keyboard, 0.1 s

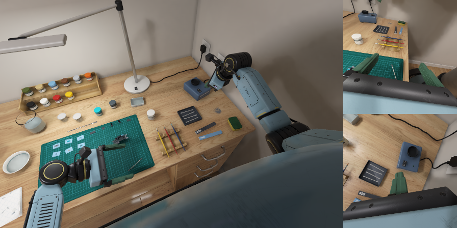R 172 501 555, -27 86 43, 46 -27 84, 0. L -168 558 210, 83 42 37, 38 6 -92, 110. Camera 659, 0 80 61, 100 0 0

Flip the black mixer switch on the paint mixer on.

R> a3 f10 w14 k1 e1 l3
